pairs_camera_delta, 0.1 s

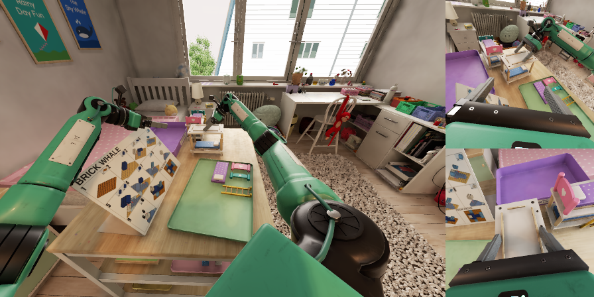R -100 -138 913, -70 59 41, 3 -55 84, 84. L -286 -113 642, 55 1 84, 79 34 -52, 110. Base. Head -45 34. Camera 581, 0 -83 -55

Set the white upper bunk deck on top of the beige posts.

R: position x=+0 y=+1 z=+5 rotation rx=+0.1 ry=+0.4 rz=+0.7 grip=-10 | L: position x=+0 y=+0 z=+0 | base forward=+0 left=+0 turn_left=+0.0 | head pan=+0.1 tilt=+0.0
